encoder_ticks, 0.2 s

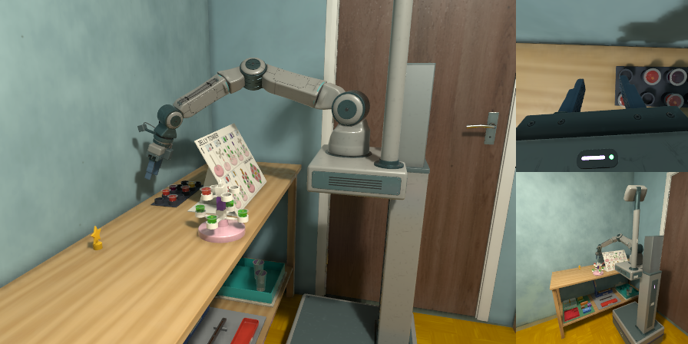R joints 8 69 53 74 -76 48 -127, 736 217 137, 37 6 -93, 14 -99 -1, 52. Torso joints 600. Base. Camera -34 1408 525, 28 -92 -27, -96 -29 0
2144,2838,2649,2890,1185,2598,608,52,600,0,0,2048

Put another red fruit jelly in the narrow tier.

2195,2841,2631,2903,1186,2570,603,52,600,0,0,2048
